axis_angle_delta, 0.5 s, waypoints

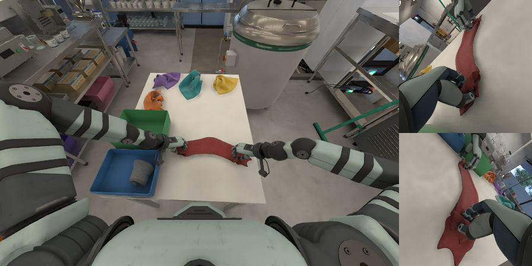R 386 -187 813, 3 6 -100, 57 82 6, 7, tips 14 34 101, 18 51 104, 3 55 104, -10 55 102. L 420 96 814, 2 -4 -100, -49 87 -5, 14, tips 14 -30 101, 17 -54 104, 3 -59 104, -11 -62 103. Base. Head 0 56. Camera 124 -1 1412, 56 0 -83, 0 -100 0

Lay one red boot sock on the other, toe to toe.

right position: -0.1 -0.1 -0.1; rotation: -0.85 0.46 -0.27 0.2; gripper: 1.5; thumb: -0.1 -0.8 0.4; index: 0.0 0.0 0.1; middle: 0.0 -0.2 0.1; ring: 0.0 -0.6 0.0
left position: 0.0 0.0 -0.1; rotation: 0.67 0.73 0.11 0.1; gripper: 2.1; thumb: -0.1 0.8 0.3; index: 0.0 -0.1 0.2; middle: 0.0 0.1 0.1; ring: 0.0 1.0 -0.1
base: 0.0 0.0 0.0
